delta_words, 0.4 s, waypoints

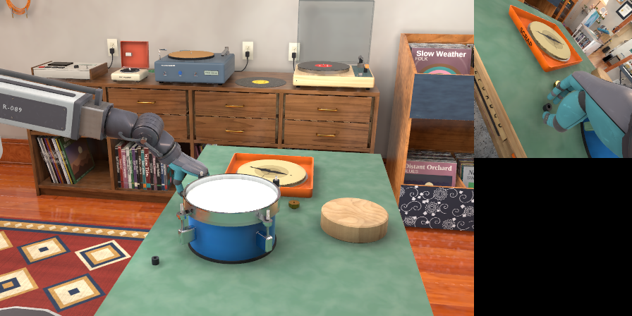R -118 566 1231, 0 100 0, 94 0 33, 26, tips 15 27 122, 23 68 123, 6 68 123, -8 31 78, -18 32 70. Base. Camera 592, 0 35 94, 100 0 0

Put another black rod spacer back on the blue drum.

R down 9t500501500m500500500r499500500l500500500 B500500500
